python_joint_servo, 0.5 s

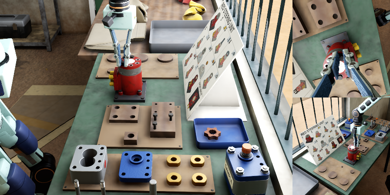R joints -30 27 -32 116 21 43 95, 458 25 968, 0 1 -100, -94 34 1, 12. Torso joints 400. Base. Camera 314 -1095 1527, 16 83 -53, 98 -21 -2
arm.servo_j([-0.518, 0.472, -0.555, 2.017, 0.368, 0.754, 1.660])
arm.gripper.move(0.012)
torso.move(0.400)
base.move(0.000, 0.000, 0.000)

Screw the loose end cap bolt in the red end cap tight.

arm.servo_j([-0.604, 0.494, -0.649, 2.022, 0.432, 0.766, 1.927])
arm.gripper.move(0.027)
